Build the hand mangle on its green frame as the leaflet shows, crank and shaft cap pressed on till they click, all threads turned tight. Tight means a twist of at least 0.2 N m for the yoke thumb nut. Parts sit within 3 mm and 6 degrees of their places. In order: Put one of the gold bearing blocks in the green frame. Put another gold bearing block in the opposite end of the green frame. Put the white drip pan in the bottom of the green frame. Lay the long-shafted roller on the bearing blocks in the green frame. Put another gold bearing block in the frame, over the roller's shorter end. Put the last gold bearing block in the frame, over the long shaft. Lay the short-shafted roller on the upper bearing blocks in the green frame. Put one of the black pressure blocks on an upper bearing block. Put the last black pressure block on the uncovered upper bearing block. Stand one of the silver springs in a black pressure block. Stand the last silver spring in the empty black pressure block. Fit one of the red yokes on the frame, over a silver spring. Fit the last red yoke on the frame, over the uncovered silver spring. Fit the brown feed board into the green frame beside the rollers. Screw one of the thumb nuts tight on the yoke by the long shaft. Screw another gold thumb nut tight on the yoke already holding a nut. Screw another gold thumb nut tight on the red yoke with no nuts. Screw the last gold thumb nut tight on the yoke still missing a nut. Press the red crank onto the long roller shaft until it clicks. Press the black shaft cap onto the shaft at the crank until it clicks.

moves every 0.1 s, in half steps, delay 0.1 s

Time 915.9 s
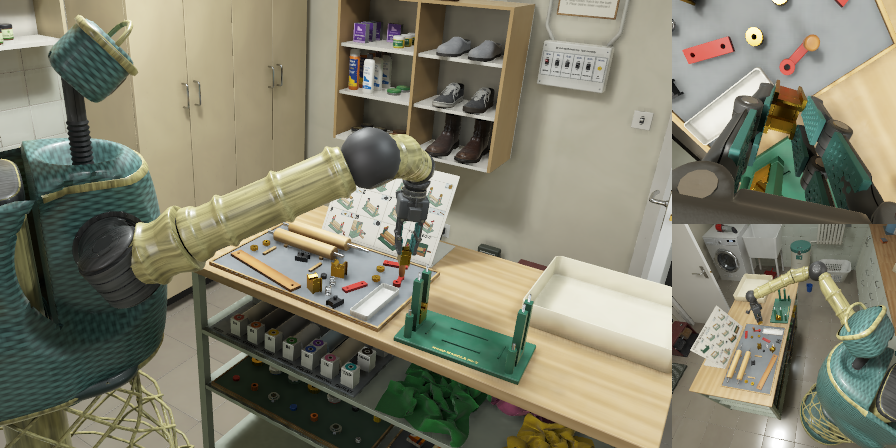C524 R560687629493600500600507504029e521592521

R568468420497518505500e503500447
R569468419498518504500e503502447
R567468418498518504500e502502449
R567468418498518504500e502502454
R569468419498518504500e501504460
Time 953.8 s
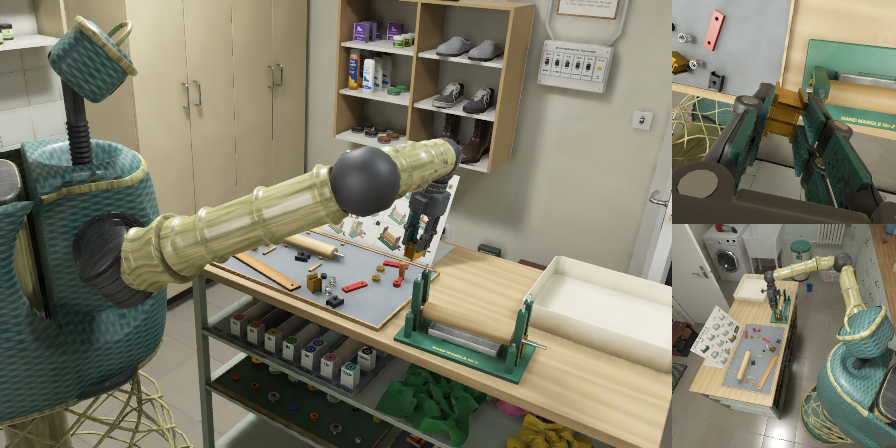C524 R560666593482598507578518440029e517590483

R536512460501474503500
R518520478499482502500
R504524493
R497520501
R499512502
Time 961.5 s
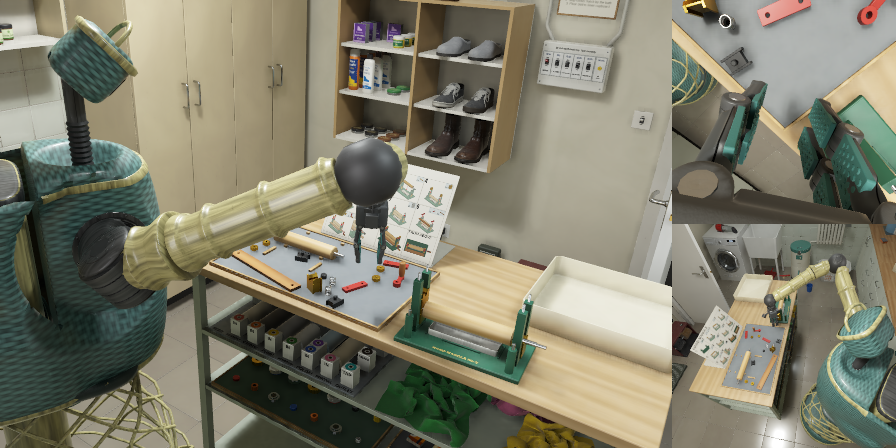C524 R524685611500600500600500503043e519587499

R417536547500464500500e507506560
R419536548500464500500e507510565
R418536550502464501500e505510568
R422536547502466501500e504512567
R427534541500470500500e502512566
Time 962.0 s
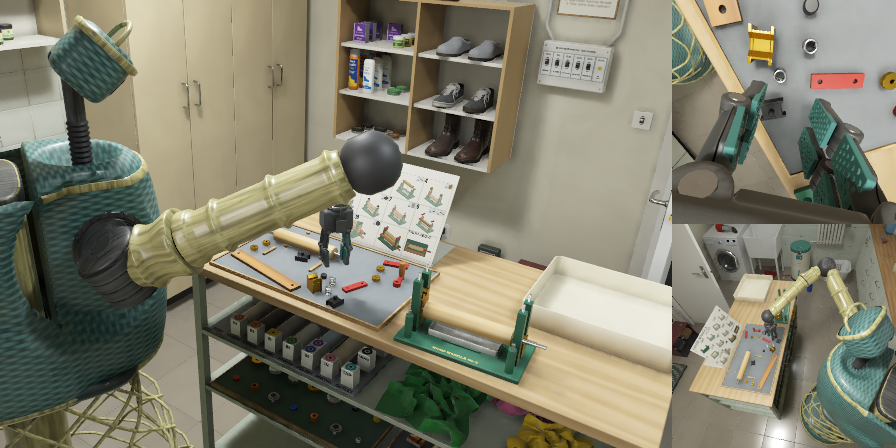C524 R502695624500600500593500536043e521589517

R450536528500482500500
R474536516
R490524506
hold
hold
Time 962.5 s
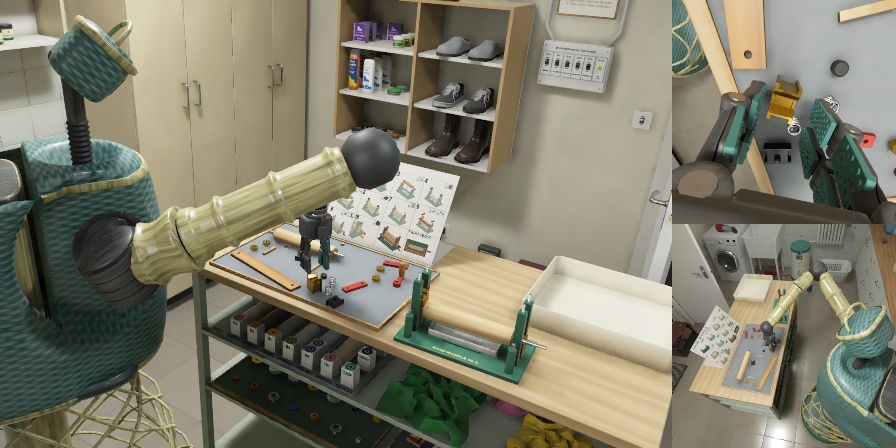C524 R493703629500600500588500547043e521592526

hold
R500520500500498500500
R500538500e509522509
R500544500
R500536500
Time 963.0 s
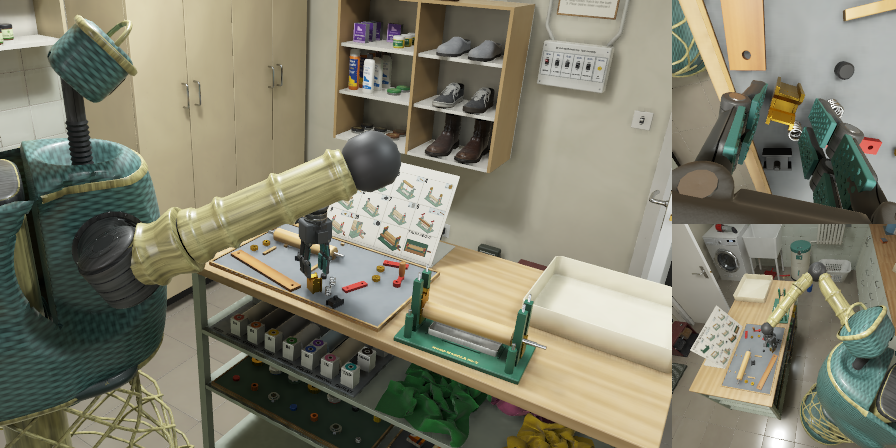C524 R493709629500600500588500547043e522595527

R498520499
hold
hold
R500500500500500500476
hold
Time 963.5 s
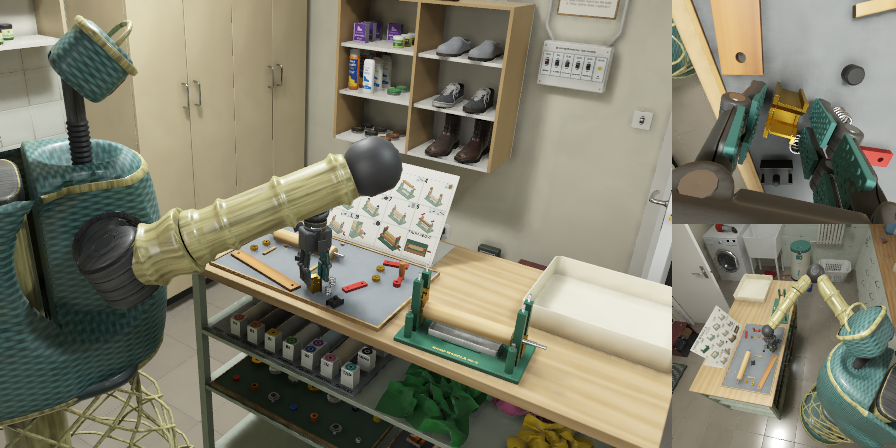C524 R493712629500600500588500547043e522596528

hold
hold
hold
hold
R503472499
R509446496e495478470
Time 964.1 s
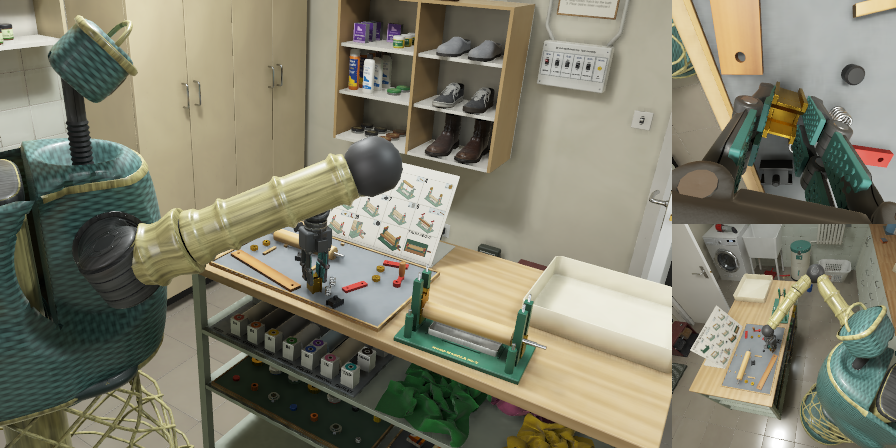C524 R493711629500600500588500547029e522595528

R530428482500504500500e495478448
R554426469499508502500e497478431
R573432459498514504500e497484427
R580444454498518504500e497490427
R580448454498520504500e496494430
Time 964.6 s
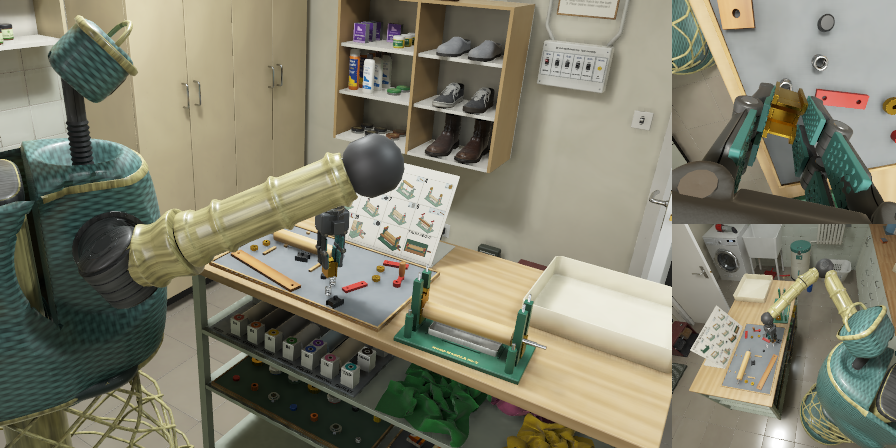C524 R508693621498600499592502539029e521591510

R582448455496520503500e495494436
R583448453496520503500e495494441
R583450453496520503500e495496445
R581450452497520501500e493496449
R580448454497520501500
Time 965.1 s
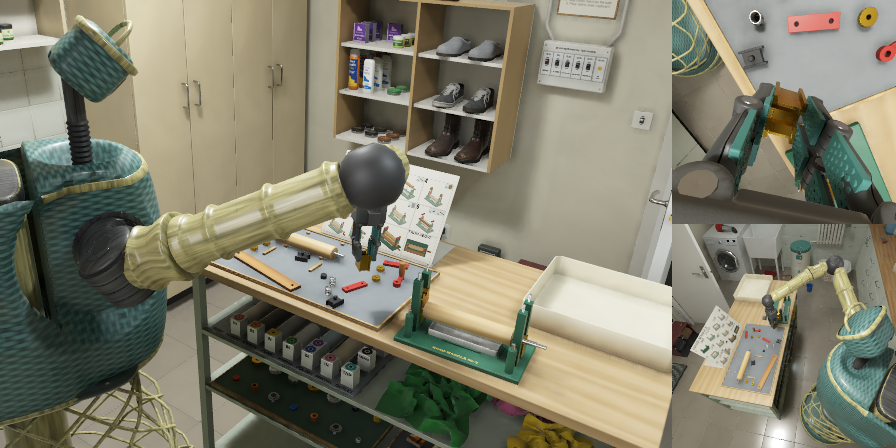C524 R530680607494600498598506521029e520590494

R582448455498520504500
R582448455498520504500e492498467
R582450455496520503500e494500472
R582454455496520503500e496500478
R586470452497520501500e499506479
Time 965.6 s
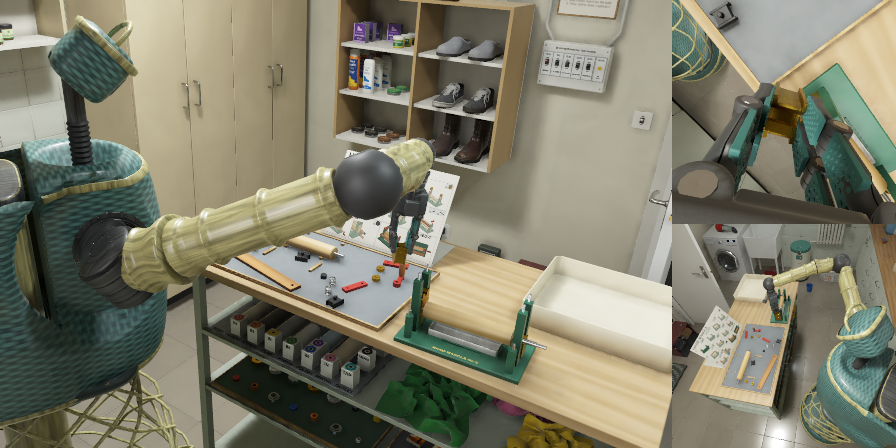C524 R553667595490599497599510502029e518589485

R589488449499520502500e502514483
R592498449498520504500e505518487
R592498449498520504500e506518492
R592496449499522502500e507518495
R589496449499522502500
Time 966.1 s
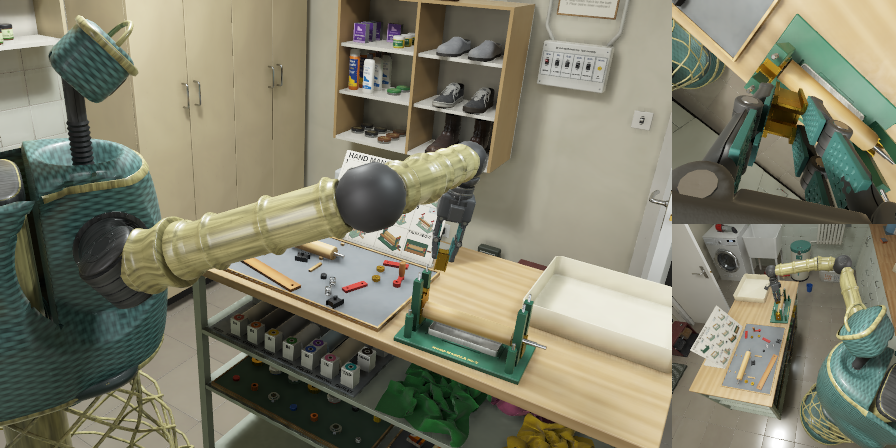C524 R578666580486599499598513483029e519594481

R590498448498522504500
R592498449498522504500
R591498450499522502500e514524516
R591498450499522502500e516530522
R592498449499520502500
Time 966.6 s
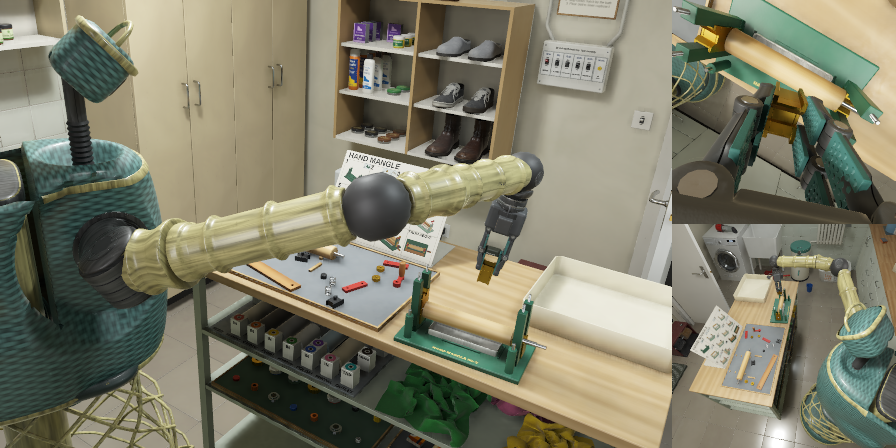C524 R603666566482598502591517463029e523600485

R590498452499520502500
R578504459499518502500
R562514467499512502500
R536524483500506500500
R512526495
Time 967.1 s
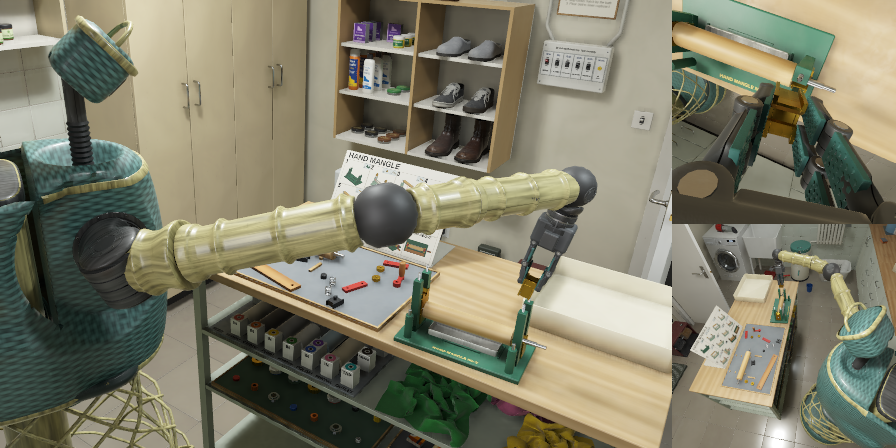C524 R622669555479598505585520451029e527608495

R499518502
R496508503
R496504503
R499502502
hold
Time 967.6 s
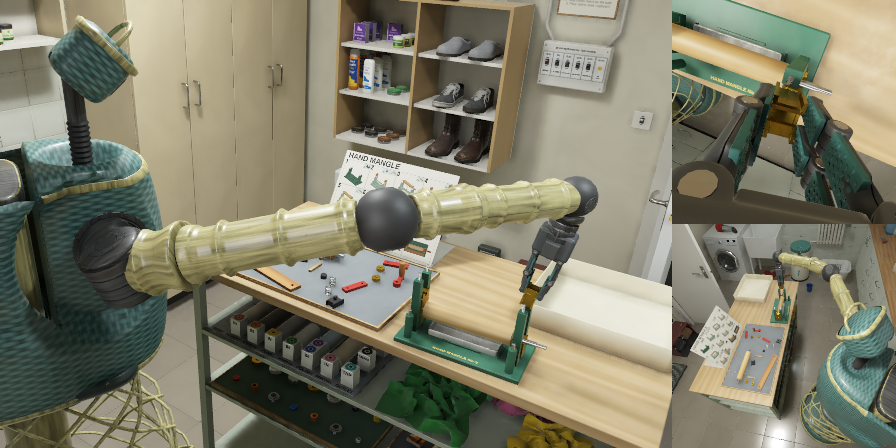C524 R622673555480598505585520451029e527609495

hold
hold
R497496501
hold
R496496500
hold
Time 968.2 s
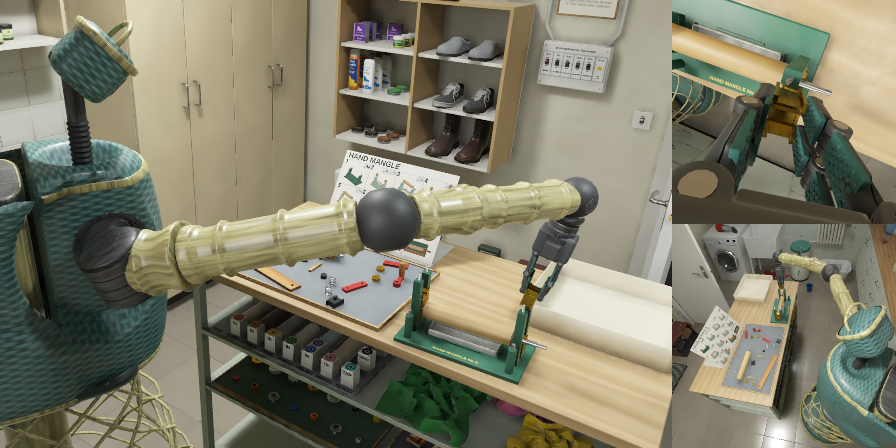C524 R622673555480598505585520451029e527609495

hold
hold
hold
R498502499497500501500
R498506499e504512502
R500508500e504512500
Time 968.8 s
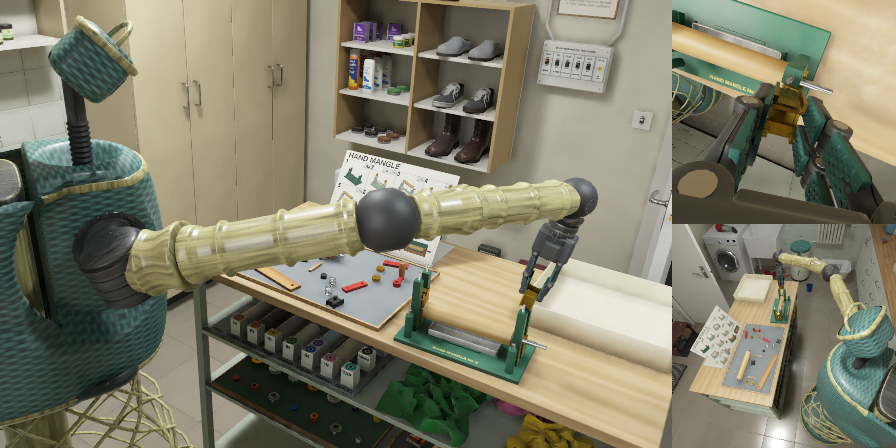C524 R622674555480598503585519451029e528610495

R500506500
R499500502
R498500504
R499500506
R500500509
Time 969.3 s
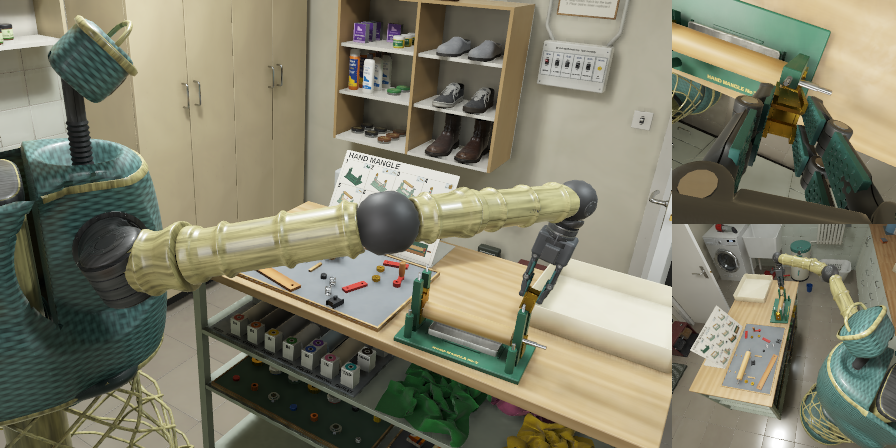C524 R622675555480598503585519451029e528611496

R498500508
R495500506
R493500505
R493500505
R491498504501500498500
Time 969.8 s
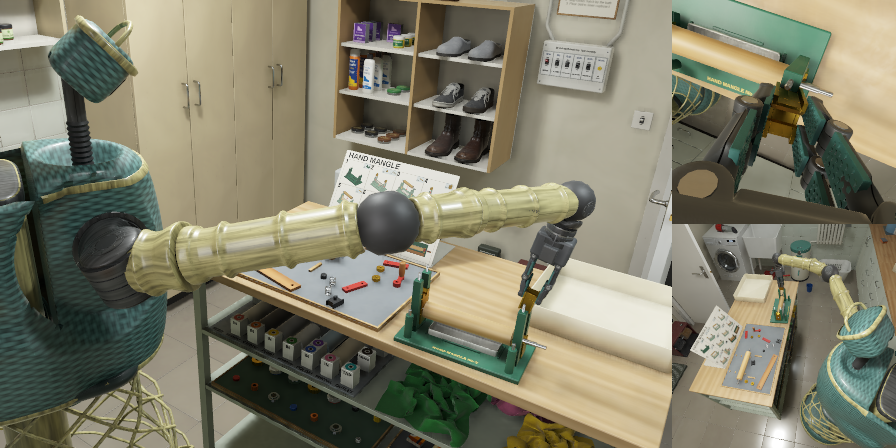C524 R621676556480598503585518451029e528610495

R491498504499500493500
R489500503499500488500
R489500503498500483500
R489502503497500480500
R490502502498500481500
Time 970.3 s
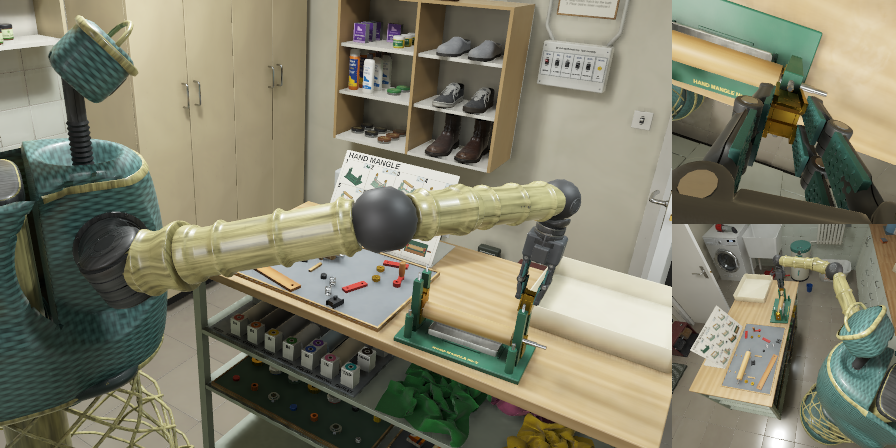C524 R620677556494600500587505450029e525605488

R493500501499500488500
R496496498
hold
hold
R497518501
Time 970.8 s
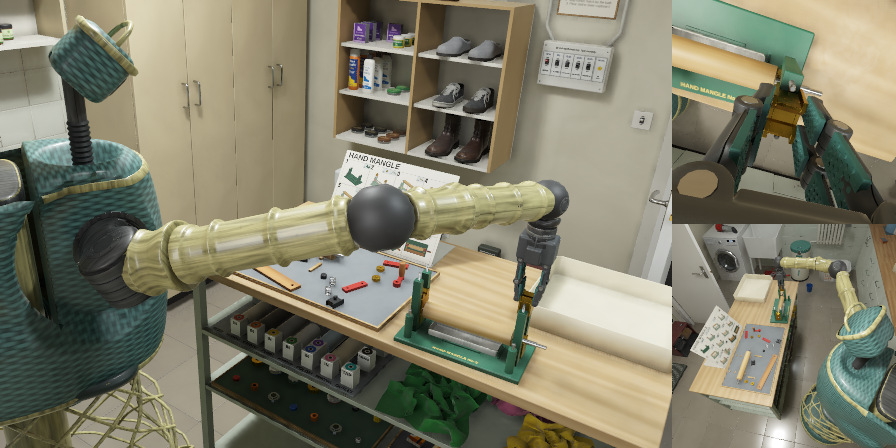C524 R619678556499600500587501450029e524604485

R497542501
R498564499e510530498
R498570499e511532501
R499560502e511528506
R498538504
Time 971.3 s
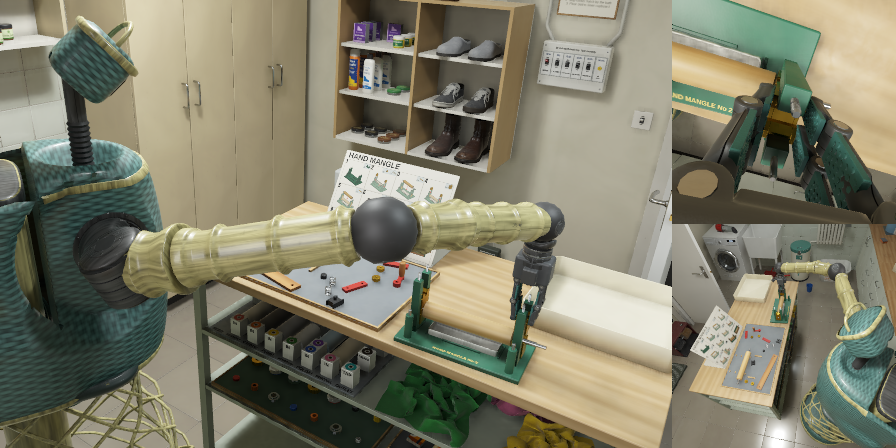C524 R619693556499600500587501450029e526610484

R496518503498500499500
R497502501
hold
hold
R499500502500500500511
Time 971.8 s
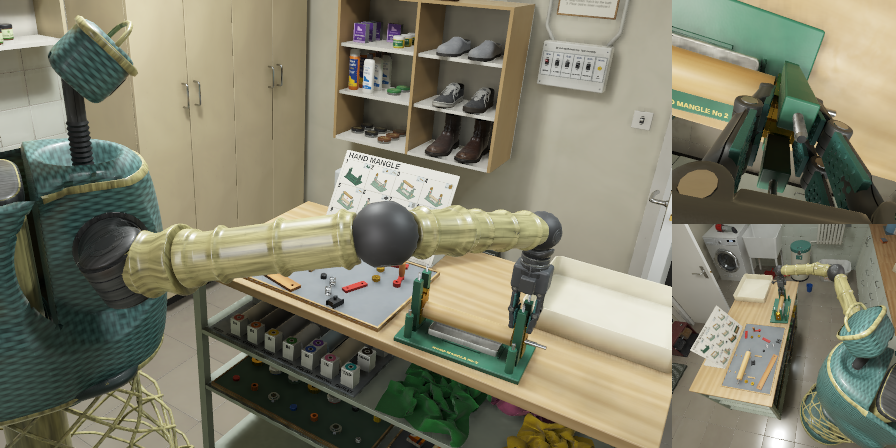C524 R619696556499600500587501450029e526611485

hold
hold
hold
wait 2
R497470501
R497440501
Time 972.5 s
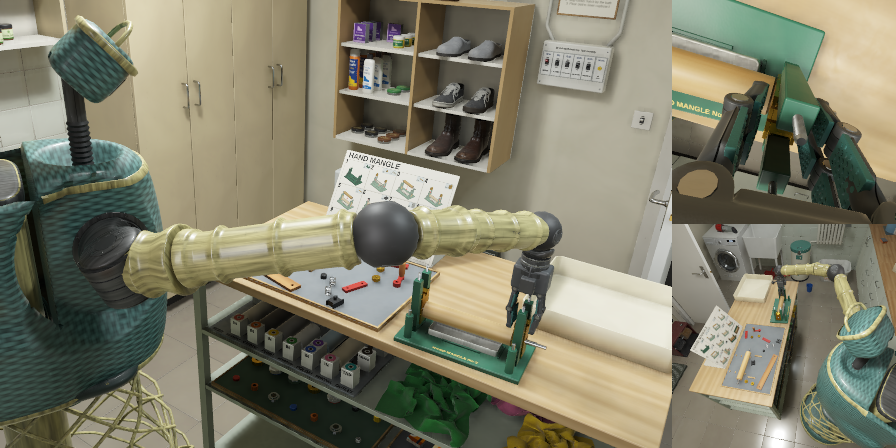C524 R619696556499600500587501450040e526610485

R497410501e490468497
R493404505500498500520e489466499
R475424527500492500500e488466501
R447458554500484500500e490470502
R427484571497478501500e492478503
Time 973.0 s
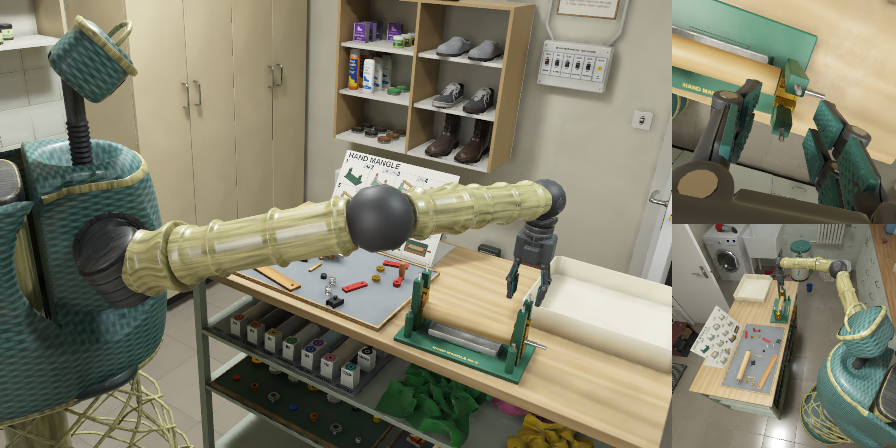C524 R615676560499600500589500454060e523601484

R421494578500476500500
R419500578500476500500
R419500578499474502500
R420500580501474503500e498488521
R419500582502474501500e500490522
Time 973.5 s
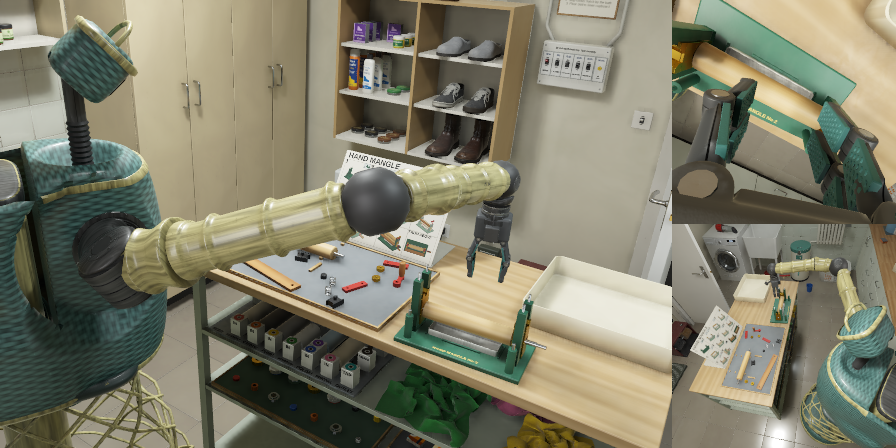C524 R594674581500600499597500476060e521596488

R418500579500474500500e500490527
R420498580500474500500e500488534
R420502580501474503500e500488538
R420502580501476503500e499488540
R418506579502476501500e500492543
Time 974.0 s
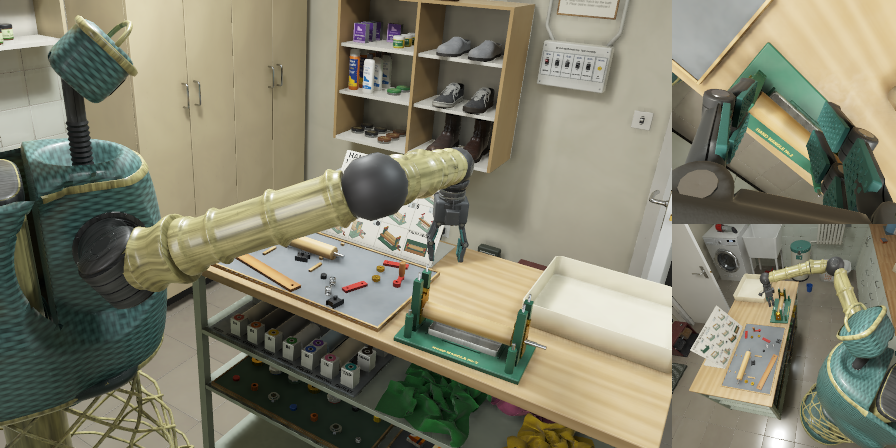C524 R572675602500600499600500500060e521592498

R419512578502476501500e500494547
R421516578502474501500e502496553
R421518578500474500500e502500557
R421516578500474500500e500500561
R421516578502474501500e499502563
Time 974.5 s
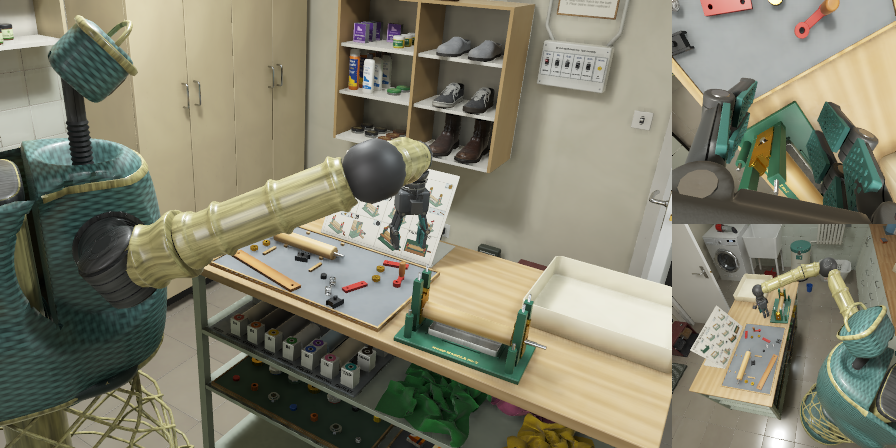C524 R551679623500600499597500523060e522591513

R421516578502474501500e498504564
R419516578500474500500e496506568
R421516578500476500500
R421516578502476501500
R421518578502474501500e489508573
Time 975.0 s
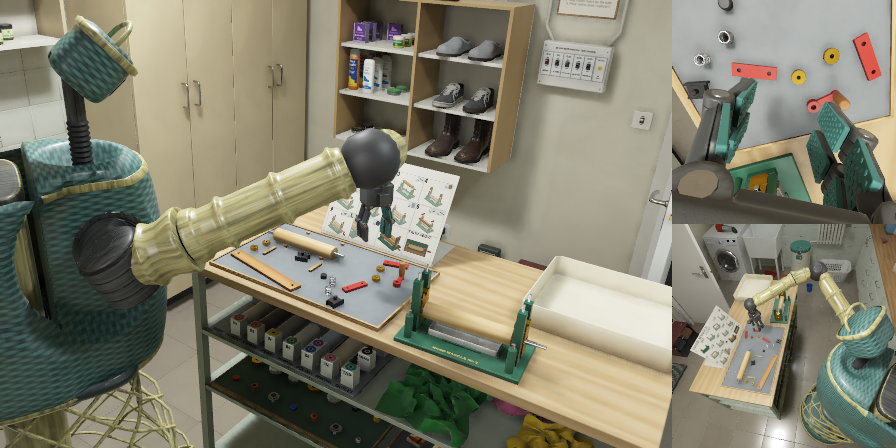C524 R530683645500600499589500546060e520591532

R421518578502474501500e488514575
R421516578500474500500e485514578
R420516576500474500500e482514578
R419516578502474501500e479514579
R422516577502474501500e476516580
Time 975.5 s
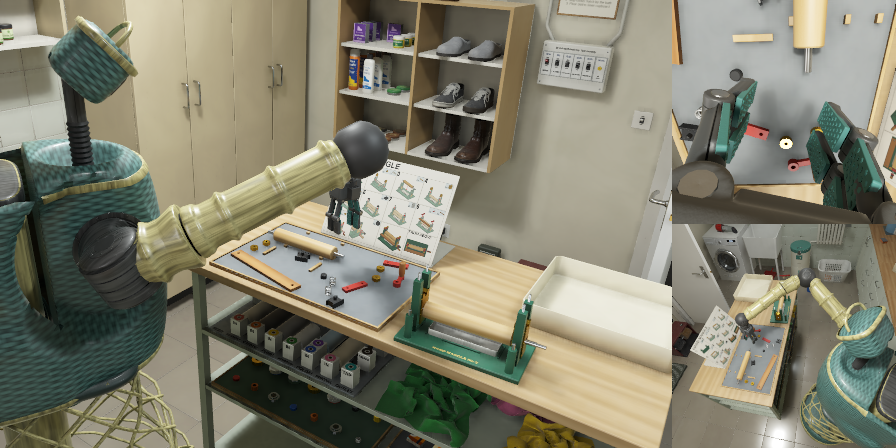C524 R508688666500600499575500566060e515595554

R422518577502474501500e474518581
R420518576500476500500e469520581
R423516575500476500500e467522577
R428518569502478501500e468522571
R450524548502486501500e478522552
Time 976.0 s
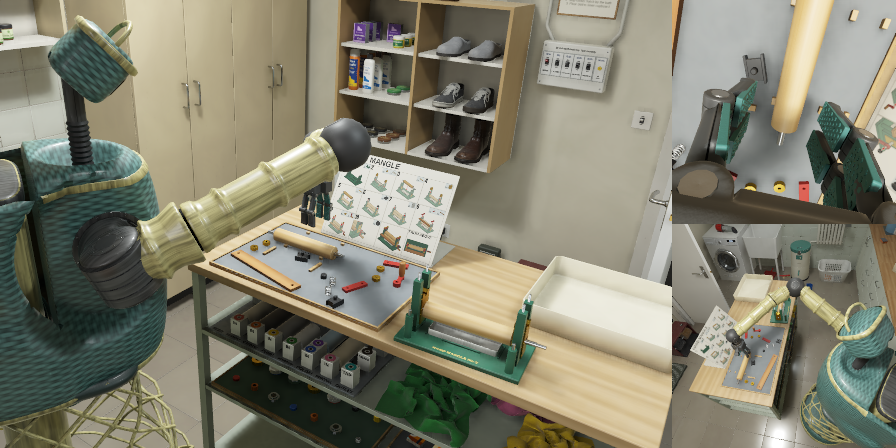C524 R487692687500600499557501582060e507600575

R473530526e488520532
R490522511e497514514
hold
hold
R498500499
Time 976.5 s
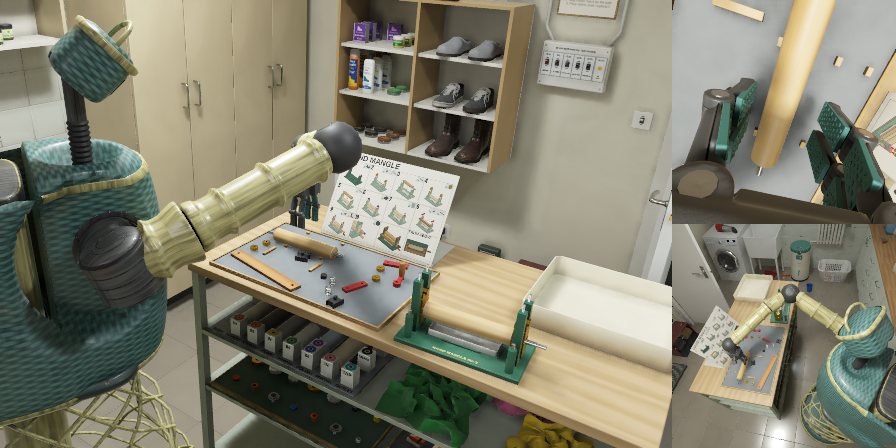C524 R482697692500600500554500584060e505603580

hold
hold
R503500499
R504500500
hold
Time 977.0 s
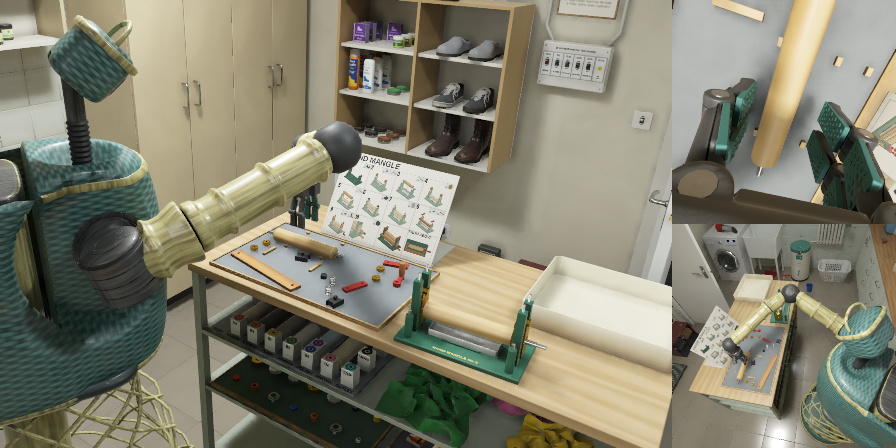C524 R482697692500600500554500584060e505603580

hold
hold
R500520500
R502542501
R502558501e504530509
R502558501e506534510
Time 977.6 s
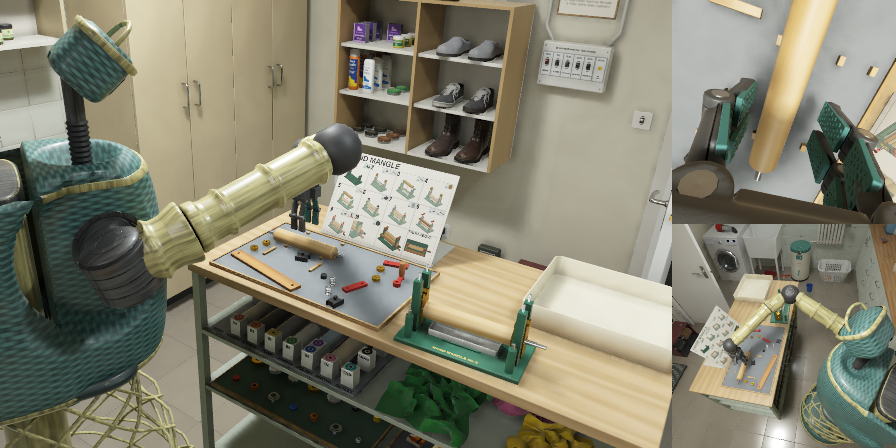C524 R483703692500600500554500584060e506607581

R501554498e504530509
R501548498e503524508
R498544499e503524508
R499534502e501518507
R500520500e500510504
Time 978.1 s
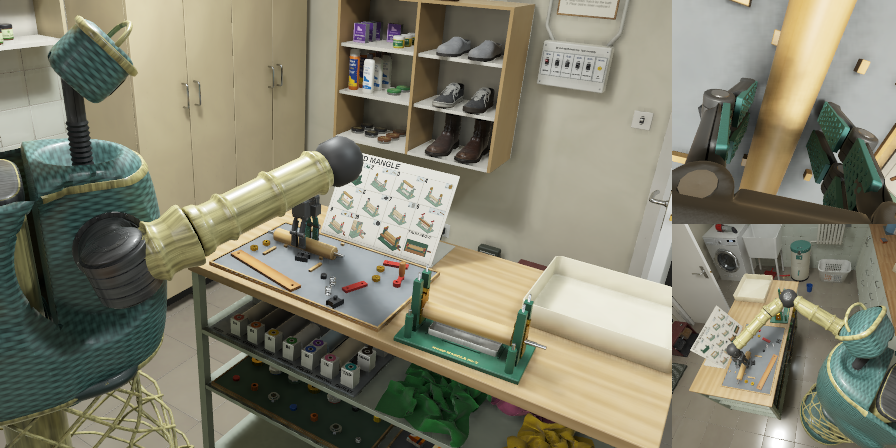C524 R483717692500600500554500584060e507614584

Re500502500
R498498499
R498498499501498498474
hold
R500500500500500500500
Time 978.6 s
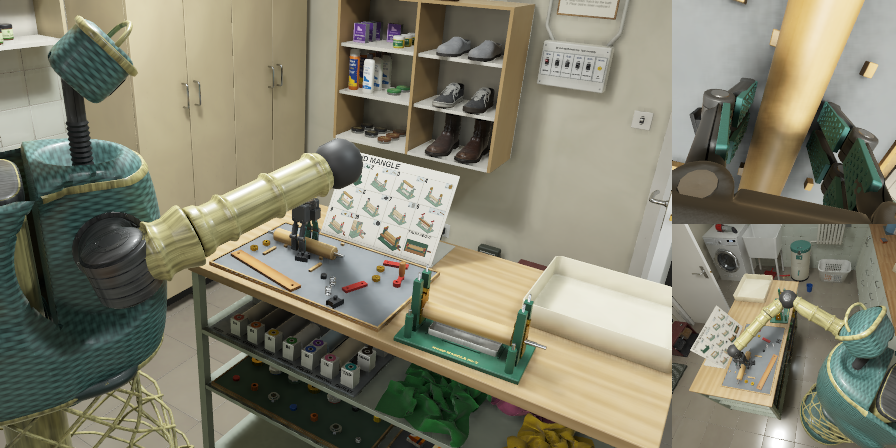C524 R483718692500600500553500585050e506614584

hold
hold
hold
R504474497
R512446490e507474479
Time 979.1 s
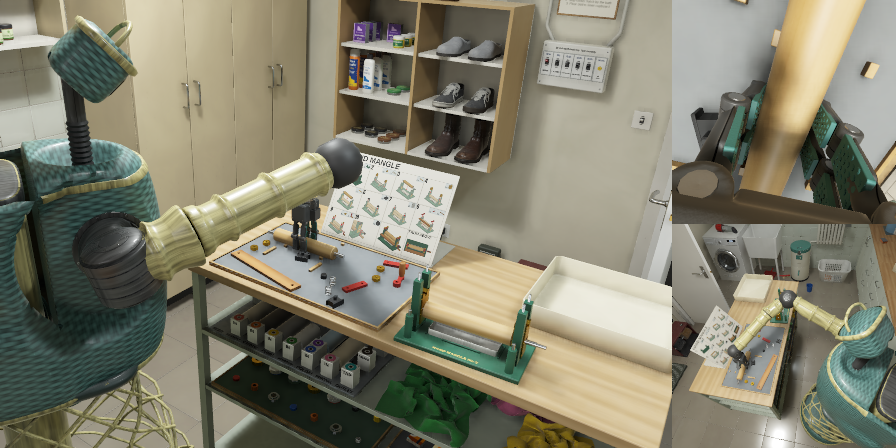C524 R483717692500600500554500584043e506613583

R530432468e519464456
R548436446e530464434
R561448430e536468422
R568460425e536474417
R569466423e534480416
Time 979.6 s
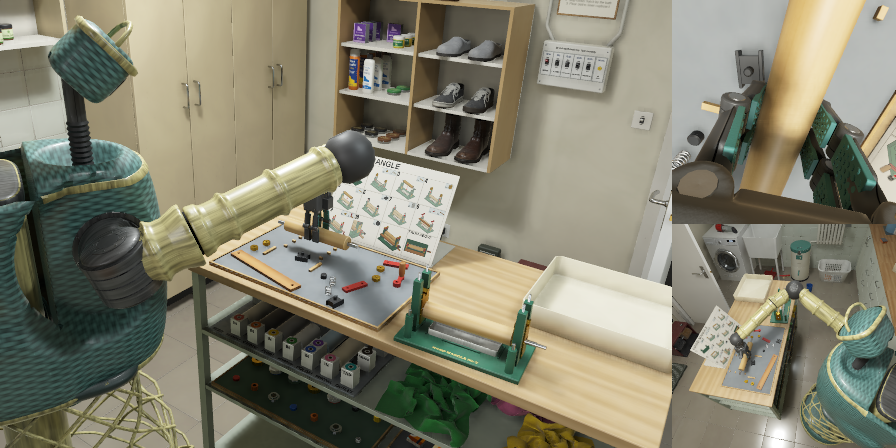C524 R496702678500600501554499584043e514604565

R570468421497498501500e530482416
R569468423e525480416
R569466423e524484415
R570466421e522486414
R569466423500500500500e519490415
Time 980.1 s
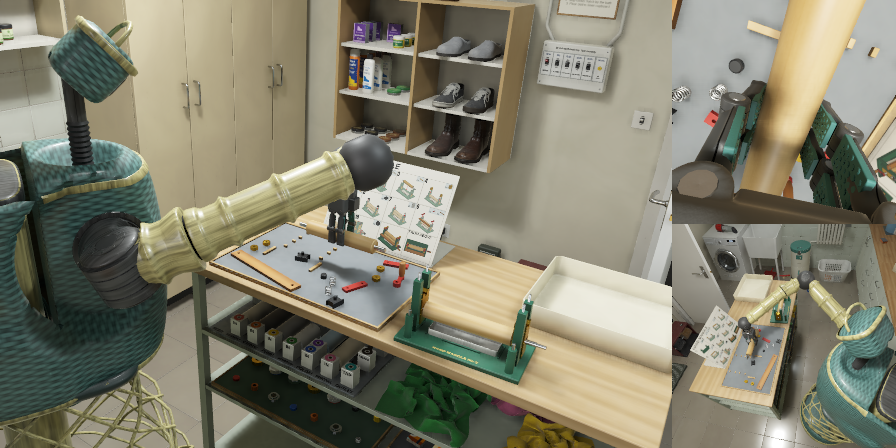C524 R515694656500600500553500585043e521600542

R568466425500498500500e515490418
R568468425e511490418
R568468425e508492423
R569468423e506494422
R569466423e504496423
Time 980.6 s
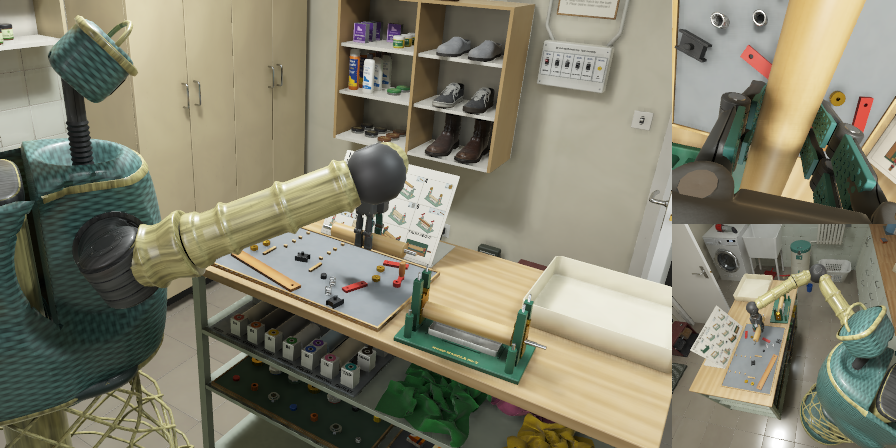C524 R534686636500600500552500586043e524598519

R569466423498498499500e502498427
R568466425e500498430
R568466425e498498434
R568466425500500500500e496500435
R569470423e495502436
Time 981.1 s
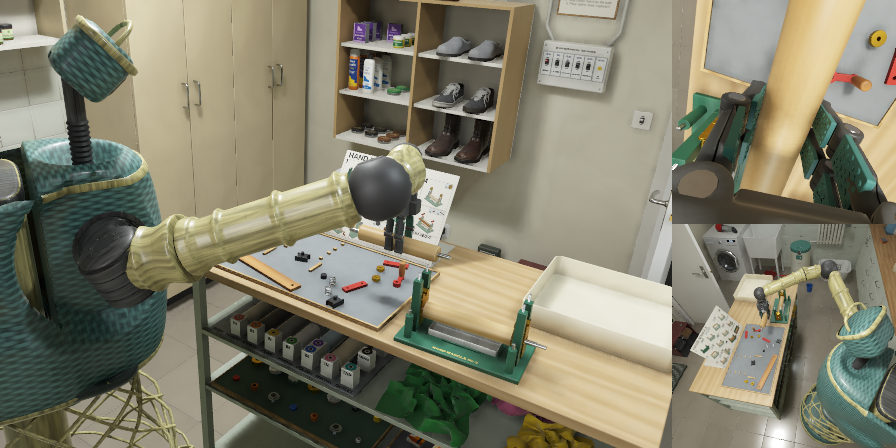C524 R553677615500600500551500586043e524598500

R570476421e496506439
R570486421498498499500e497512444
R572492422e497514449
R572492422e496514451
R570492421500500500500e496514455
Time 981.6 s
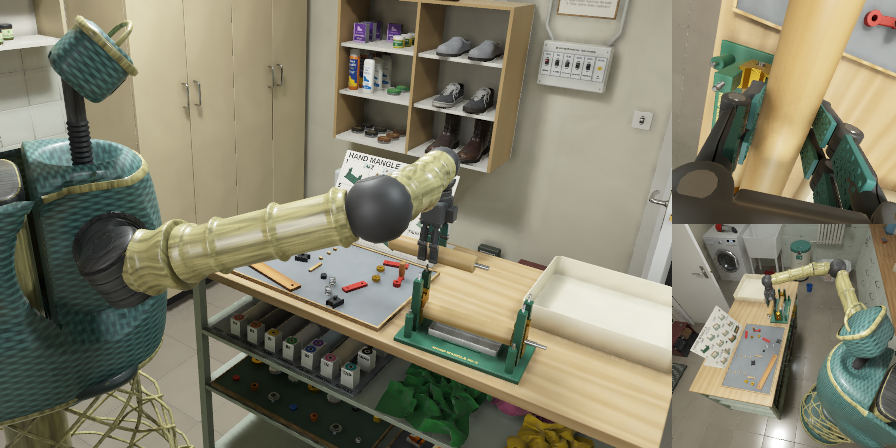C524 R572674593500600500550500587043e523601484

R570494421e494512459
R569492423498498499500e495514461
R564494429
R544504451
R522514475
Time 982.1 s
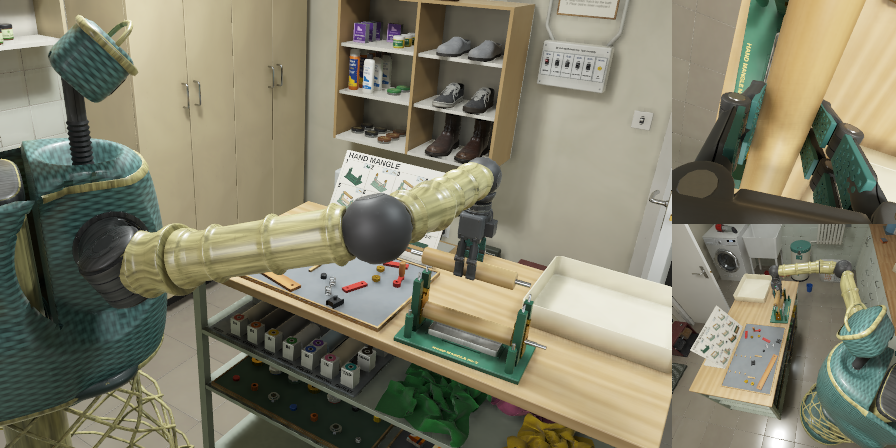C524 R589674574500600500549500587043e522605475

R508512493
R504508497
R501502498
R499500497
hold
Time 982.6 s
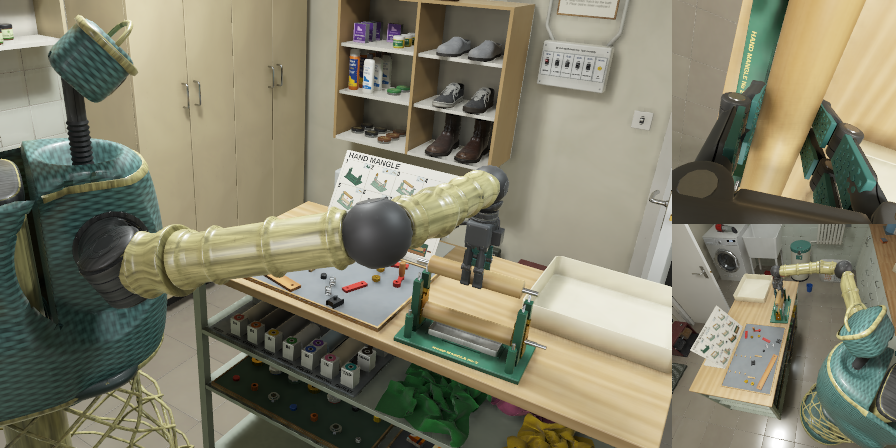C524 R591676572500600500549500587043e522606474

hold
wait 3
R496496503
hold
hold
R497496501
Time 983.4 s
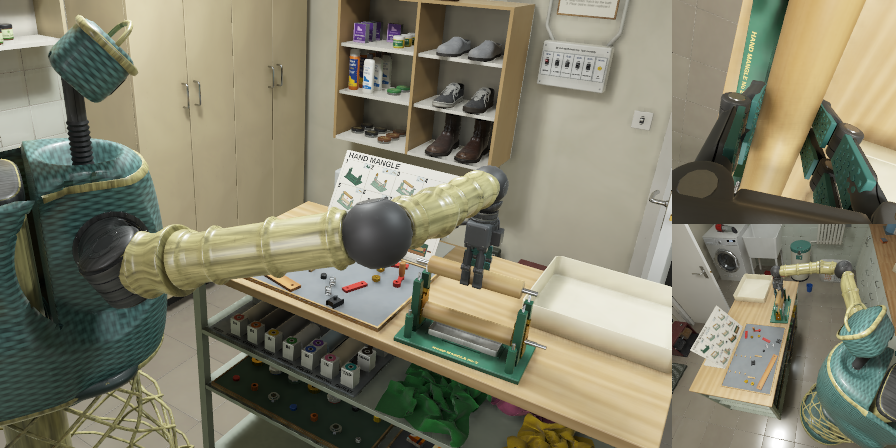C524 R591676572500600500549500587043e522606474

hold
R497500501
R497522501
R497546501e507524499
R500560500
R500562500502500501500
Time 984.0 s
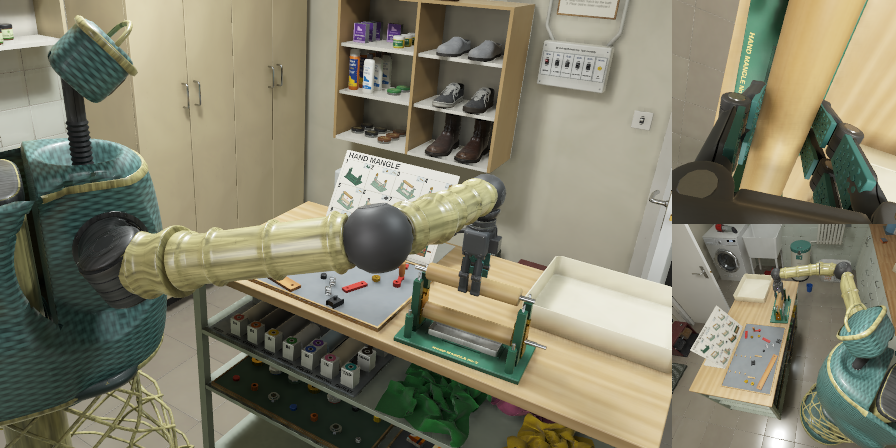C524 R591685572500600500549500587043e523610474

R498552499
R497540501
R497532501
R499528502
R497516501e503512499
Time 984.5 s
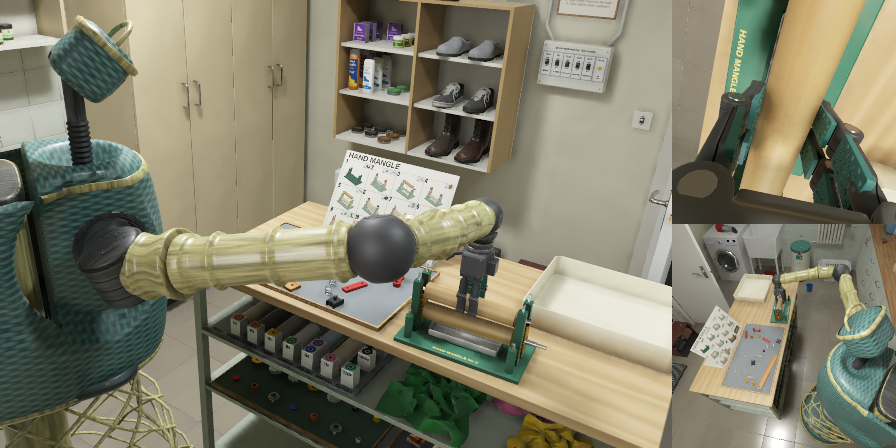C524 R591697572499600500549500587043e525613475

R497504501
hold
hold
R499498502500500500515
hold
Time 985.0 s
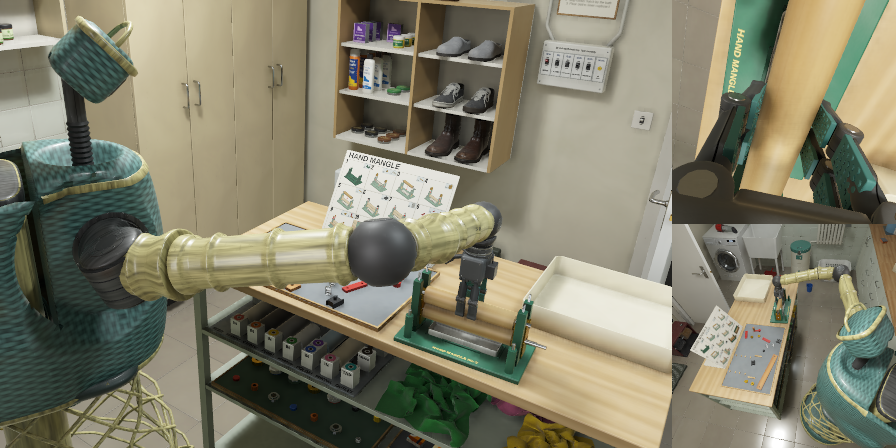C524 R591698572500600500549500587048e525614475

hold
R498500499
hold
hold
hold
R496472503
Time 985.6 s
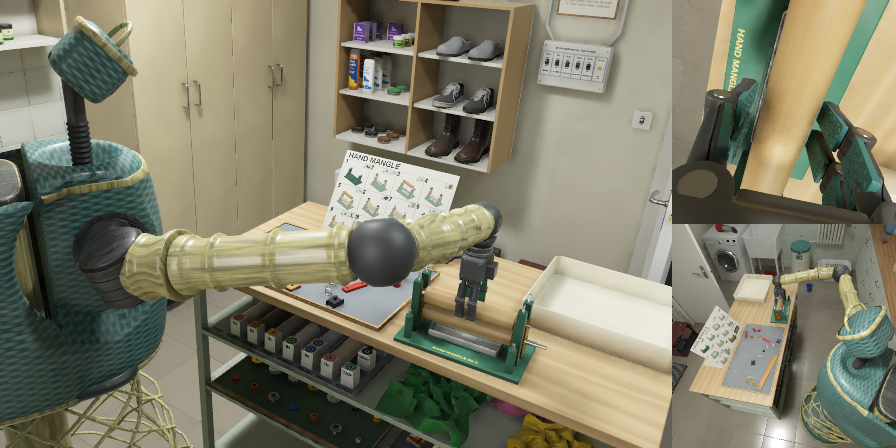C524 R591698572500600500549500587058e525615475

R494446503500502500485
R482430509500506500500
R469430516500514500500e489470494
R460440520500524500500e491474495
R455452522500532500500e490474497
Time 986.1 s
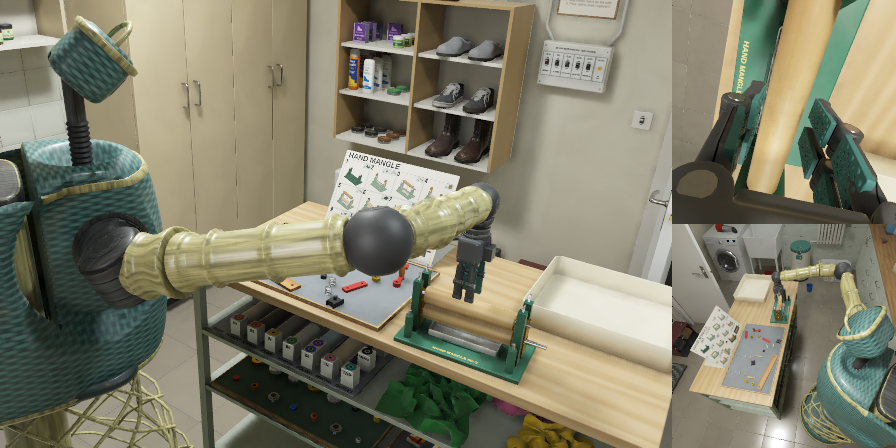C524 R586683575500600501556499583043e522607473

R451460524500536500500e491474500
R449462525500536500500
R446474526500536500500
R444488525499534502500
R443496527499534502500
